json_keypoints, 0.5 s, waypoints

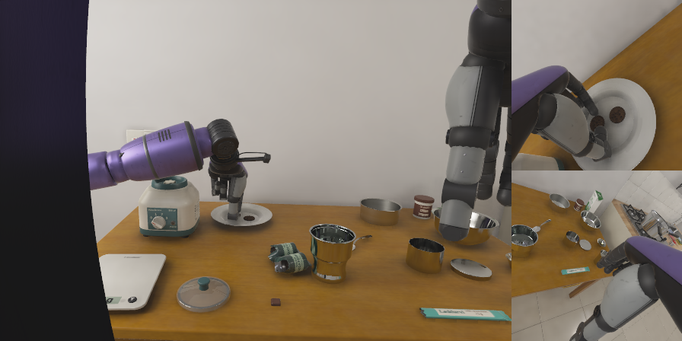R 612 -159 315, 0 0 -100, 100 0 0, 168, tips 26 -19 216, 37 182 218, 7 183 219, -22 184 213, -49 181 180. L 832 566 17, 0 0 -100, -74 -67 0, 15, tips 29 -53 196, 30 -111 197, 11 -77 112, -18 -72 100, -38 -72 91. Camera 138 -232 439, 68 69 -23, 72 -70 3
{"right": {"points": [612.0, -158.8, 434.8, 517.9, -158.9, 314.8, 705.9, -158.9, 314.7], "thumb": [26.2, -18.5, 216.2], "index": [36.9, 182.4, 218.3], "middle": [7.0, 183.1, 219.3], "ring": [-21.9, 183.8, 212.8], "little": [-49.1, 180.8, 180.0]}, "left": {"points": [832.1, 566.3, 137.4, 819.3, 554.6, 17.3, 845.2, 578.2, 17.4], "thumb": [29.3, -52.8, 195.9], "index": [29.8, -111.3, 197.4], "middle": [11.0, -76.7, 112.2], "ring": [-17.7, -72.4, 100.3], "little": [-38.3, -72.2, 90.7]}}

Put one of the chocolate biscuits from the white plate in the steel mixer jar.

{"right": {"points": [611.6, -159.0, 434.8, 517.7, -159.1, 314.7, 705.7, -159.1, 314.9], "thumb": [26.1, -18.5, 216.2], "index": [36.9, 182.3, 218.3], "middle": [6.9, 183.1, 219.3], "ring": [-22.0, 183.8, 212.8]}, "left": {"points": [827.6, 524.0, 193.3, 819.2, 516.5, 73.4, 834.7, 530.4, 73.2], "thumb": [30.2, -60.4, 193.7], "index": [30.8, -103.3, 194.4], "middle": [11.0, -79.4, 110.2], "ring": [-17.6, -75.8, 97.5], "little": [-37.8, -73.1, 89.5]}}
